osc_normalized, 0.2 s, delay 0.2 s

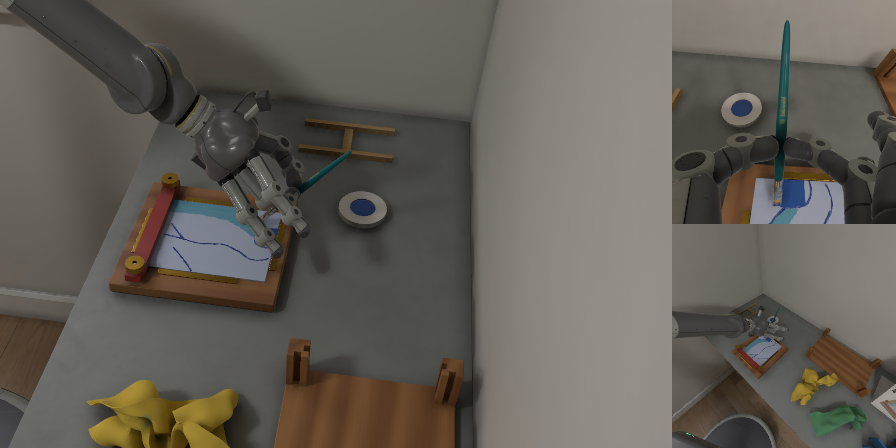R 732 -6 104, 71 -33 -62, -40 -91 3, 4, tips 0 -18 158, 30 100 174, 0 10 160, -30 100 174. Base. Camera 474 -864 905, 26 67 -69, 95 -30 6

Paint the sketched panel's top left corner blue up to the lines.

[0.018, -0.010, -0.004, 0.000, 0.000, 0.000, 1.00, 0.000, 0.000, 0.000, 0.000, 0.000, 0.000, 0.000, 0.000, 0.000, 0.000, 0.000, 0.000, 0.000, 0.000, 0.000]
